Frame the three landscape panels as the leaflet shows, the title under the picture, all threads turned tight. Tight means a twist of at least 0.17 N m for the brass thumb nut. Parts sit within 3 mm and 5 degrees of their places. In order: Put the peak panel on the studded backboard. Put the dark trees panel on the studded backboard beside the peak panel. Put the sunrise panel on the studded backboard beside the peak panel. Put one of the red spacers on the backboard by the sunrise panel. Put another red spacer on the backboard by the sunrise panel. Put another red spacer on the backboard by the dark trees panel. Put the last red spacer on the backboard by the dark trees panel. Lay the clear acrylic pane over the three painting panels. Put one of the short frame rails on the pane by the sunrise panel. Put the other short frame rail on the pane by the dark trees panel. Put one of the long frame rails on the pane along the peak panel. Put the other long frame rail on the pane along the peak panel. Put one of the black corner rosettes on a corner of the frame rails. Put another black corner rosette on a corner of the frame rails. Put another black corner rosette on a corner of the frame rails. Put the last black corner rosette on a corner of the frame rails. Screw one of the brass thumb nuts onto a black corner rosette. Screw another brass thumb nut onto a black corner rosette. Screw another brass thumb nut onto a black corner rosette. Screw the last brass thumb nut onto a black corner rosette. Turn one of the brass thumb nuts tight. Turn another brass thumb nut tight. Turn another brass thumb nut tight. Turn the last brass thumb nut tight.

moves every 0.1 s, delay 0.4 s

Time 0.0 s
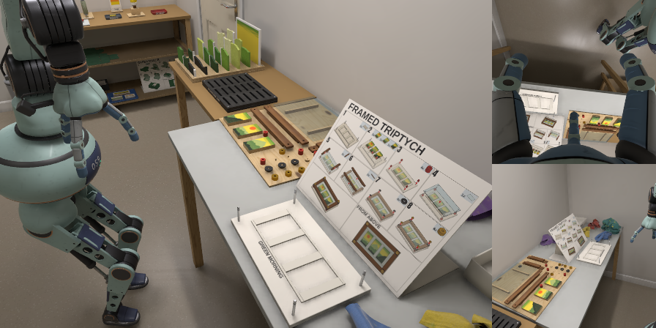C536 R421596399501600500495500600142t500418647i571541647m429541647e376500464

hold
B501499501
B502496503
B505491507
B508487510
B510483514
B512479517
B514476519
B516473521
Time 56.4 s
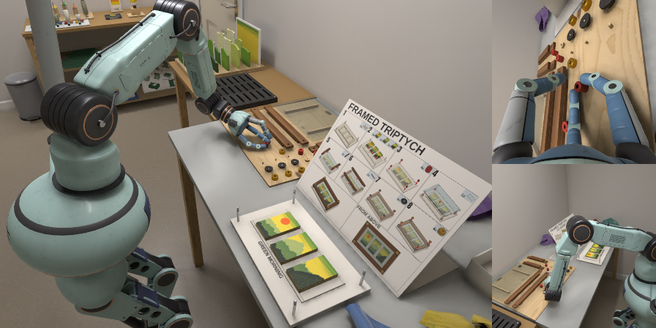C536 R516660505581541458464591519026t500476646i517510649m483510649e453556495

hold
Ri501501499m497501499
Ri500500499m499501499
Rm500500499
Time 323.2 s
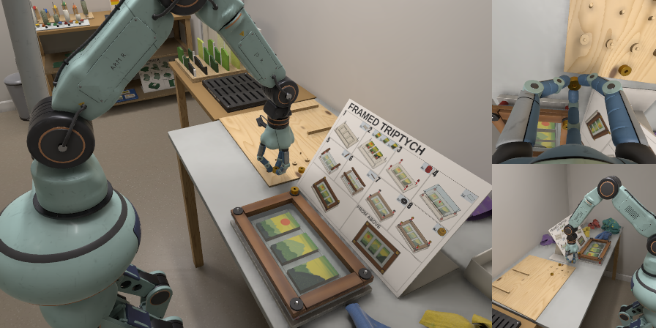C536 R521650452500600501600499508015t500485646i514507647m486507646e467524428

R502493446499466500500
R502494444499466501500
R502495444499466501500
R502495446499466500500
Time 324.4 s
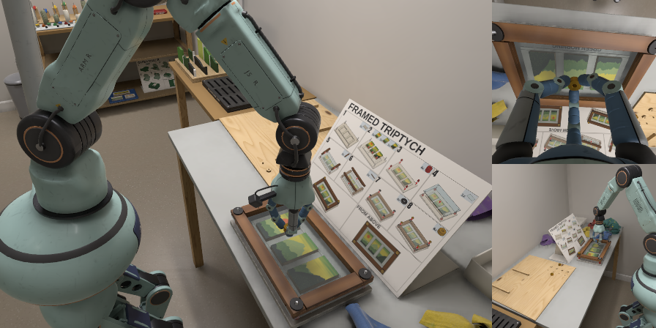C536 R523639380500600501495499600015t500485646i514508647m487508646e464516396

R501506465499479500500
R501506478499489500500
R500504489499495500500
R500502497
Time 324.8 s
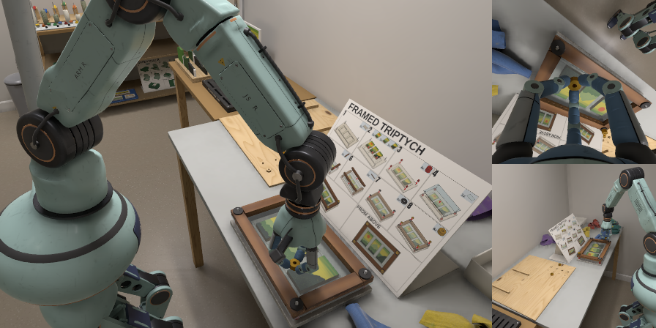C536 R524639356500600501448500585015t500485646i514508647m487508646e466519384

Ri480492489
hold
hold
R500506500500501499500
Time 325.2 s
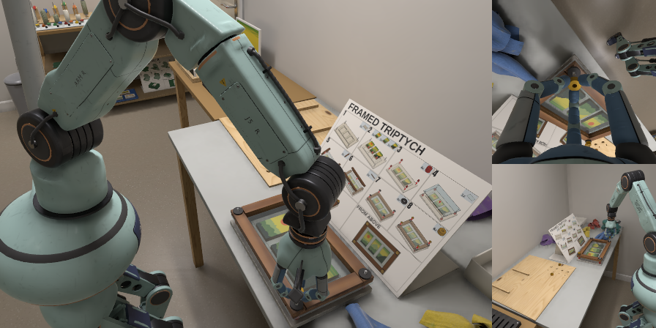C536 R524642345500600500431500572015t500485646i514508647m487508646e468523378

R500511500
R500512500
R500510501i480491489m519494491
R501507500
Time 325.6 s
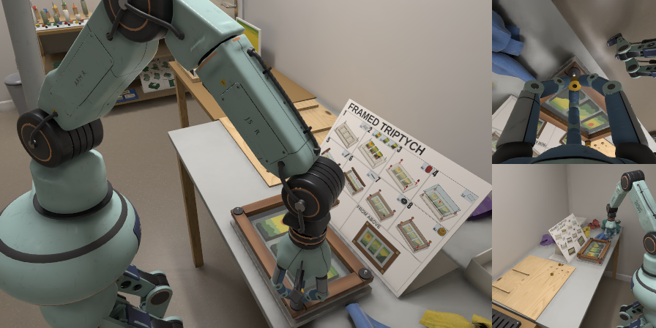C536 R524642345500600500431500572015t500485646i514508647m486508647e468523378

R501505500
R500504500
R499503500500504500500
R499502500501523500500
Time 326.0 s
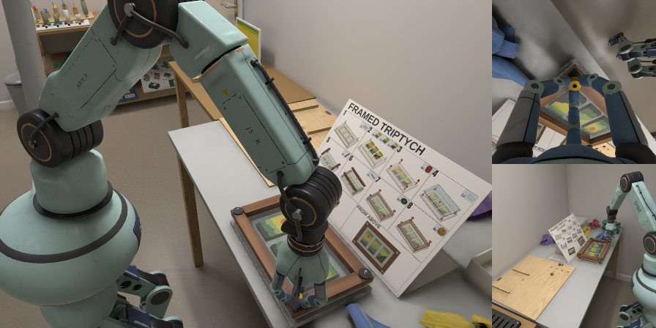C536 R524647345501600500431501573015t500485646i514508647m486508647e470525378

R499500500501543500500
R499500500500552500500
R499500501500554500500
R499500501500555500500
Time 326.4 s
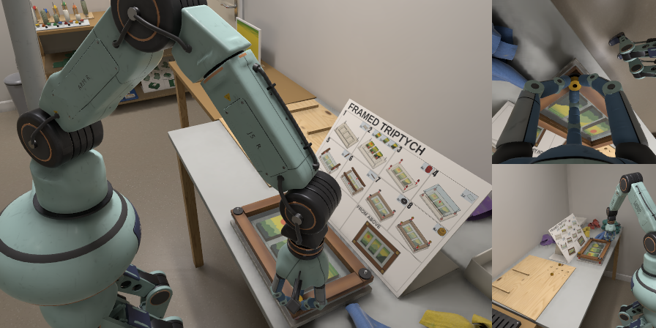C536 R524649345501600500433501574015t500485646i514508647m487508647e470526377

R499500501501555500500
R499500501501555500500
R499500501500554501500
R500500501500555501500
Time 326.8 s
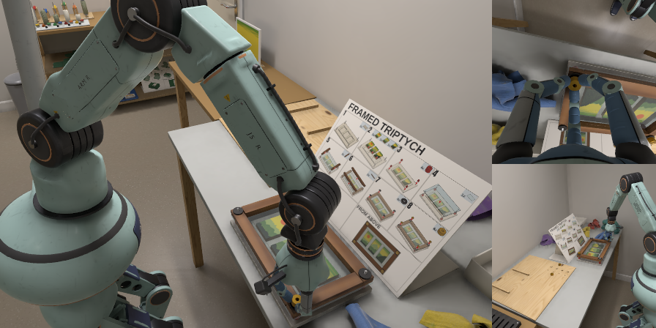C536 R524649345501600500500500600015t500485646i514508647m487508647e470526377

R500500501500555500500
R500500502500555500500
R500500502501554500500
R500500501501555500500
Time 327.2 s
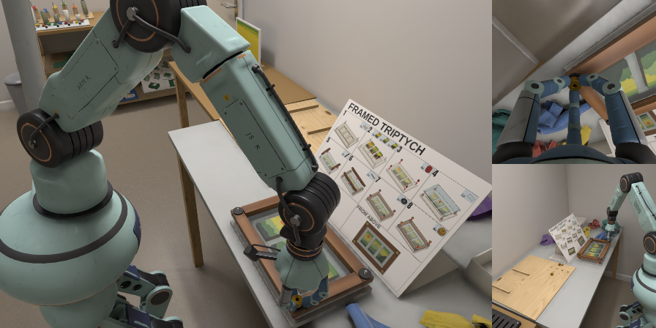C536 R524649345501600500574499567015t500485646i514508647m487508647e470526377

R501500501500555500500t501510495m519493489
R501500501500555500500
R501500501500555500500
R501500501500554500500
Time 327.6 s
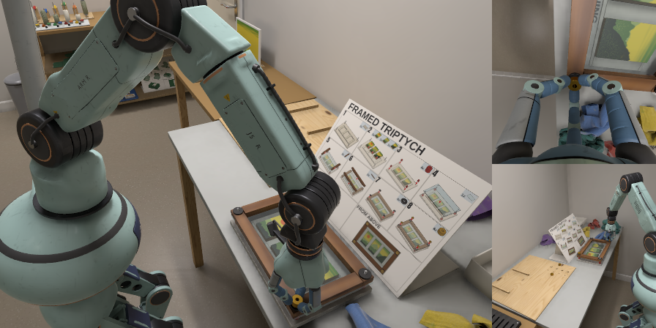C536 R524649345501600500600499491015t500485646i514508647m486508647e470526377

R501500501500554500500
R501500501501555499500
R501500500501556499500
R501500500500554500500
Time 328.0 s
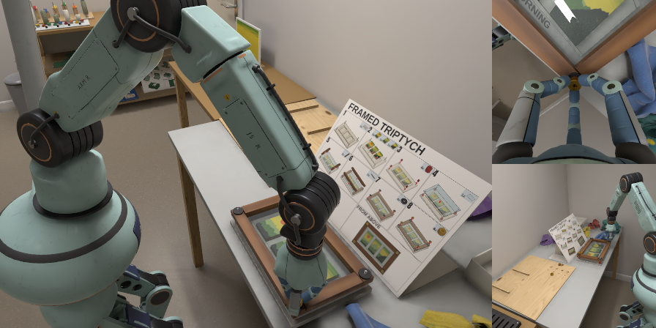C536 R524649345501600500560500420015t500485646i514508647m487508647e470526377

R501500500500555500500t501510495i479492488
R501500500500554500500
R501500500501555500500
R501500499501555500500
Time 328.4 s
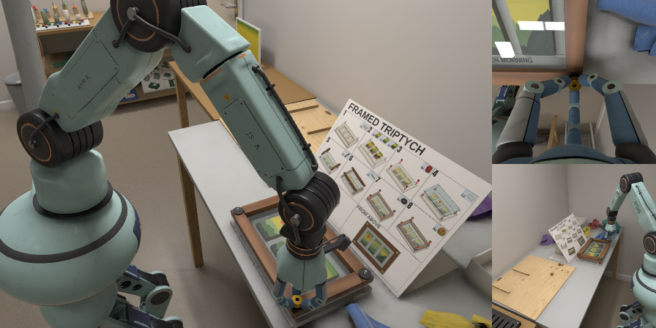C536 R524649345501600500482501402015t500485646i514508647m487509647e470526377

R500500499500554500500
R500500499500554500500
R500500500500552500500
R500500500500533500500
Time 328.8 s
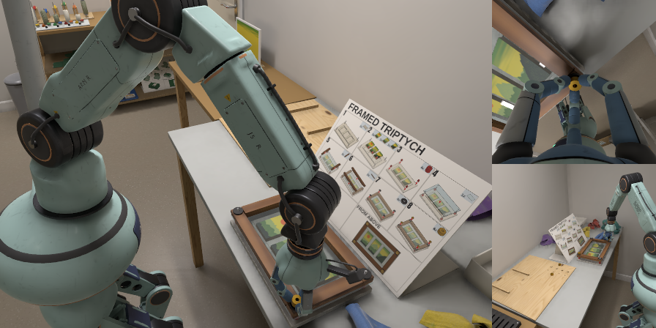C536 R524649345501600500415501448015t500485646i514508647m487509647e470526377

hold
hold
hold
Rt500505498i489496495m509496496
